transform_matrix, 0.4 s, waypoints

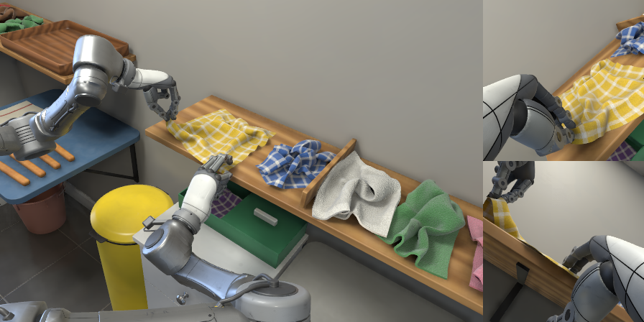R 682 -86 1052, 92 19 -34, 34 7 94, 66, tips 12 10 134, 25 92 135, 7 92 135, -11 43 71. L 679 105 1143, 23 -8 -97, -95 17 -24, 0, tips 18 -44 133, 26 -56 135, 7 -54 134, -11 -46 61. Base. Camera 162 -572 1637, 62 51 -60, 67 -74 7
right matrix: -0.201 0.337 0.920 0.682 0.980 0.068 0.189 -0.086 0.001 0.939 -0.343 1.052; gripper: 0.066; thumb: 0.012 0.010 0.134; index: 0.025 0.092 0.135; middle: 0.007 0.092 0.135; ring: -0.011 0.043 0.071
left matrix: -0.185 -0.955 0.233 0.679 -0.982 0.171 -0.082 0.105 0.039 -0.244 -0.969 1.143; gripper: 0.000; thumb: 0.018 -0.044 0.133; index: 0.026 -0.056 0.135; middle: 0.007 -0.054 0.134; ring: -0.011 -0.046 0.061
base: 0.000 0.000 0.000

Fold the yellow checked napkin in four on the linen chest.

right matrix: -0.202 0.337 0.920 0.669 0.979 0.069 0.189 -0.088 0.001 0.939 -0.344 1.052; thumb: 0.012 0.010 0.133
left thumb: 0.020 -0.062 0.126; index: 0.023 -0.045 0.131; middle: 0.006 -0.048 0.131; ring: -0.011 -0.046 0.060
